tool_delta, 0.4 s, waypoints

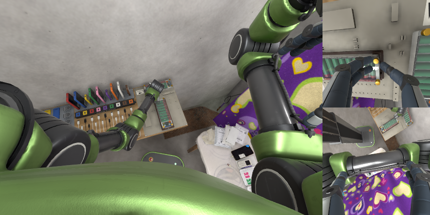R 243 192 138, 0 100 0, 17 0 99, 126, tips 0 -75 146, 12 74 147, -12 74 147. L -37 908 474, 0 99 -13, -11 12 99, 14, tips 0 16 145, 12 -16 146, -12 -14 146. Base. Head 10 66. Camera 1814, 0 91 41, 100 0 0

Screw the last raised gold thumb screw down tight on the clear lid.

R500500500i500500500m500500500 L500500496500500500501t500501500i500500500m500499500 B500500500 E500500
